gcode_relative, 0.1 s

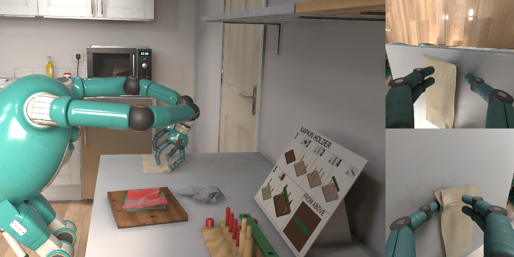R 523 -112 30, -41 1 -91, -91 4 41, 46, tips 0 -32 145, 12 31 147, -12 31 147. L 536 84 31, -41 2 -91, 91 -3 -41, 58, tips 0 38 145, 12 -37 147, -12 -37 147. Base. Camera 305 -1797 559, 19 96 -22, 98 -18 3

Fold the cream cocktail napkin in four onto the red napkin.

T1 G91 G1 X0.4 Y-0.5 Z0.7 A0.0 B-1.0 C0.0 S46.8
T2 G91 G1 X0.2 Y0.1 Z1.0 A0.1 B-0.9 C0.0 S62.7
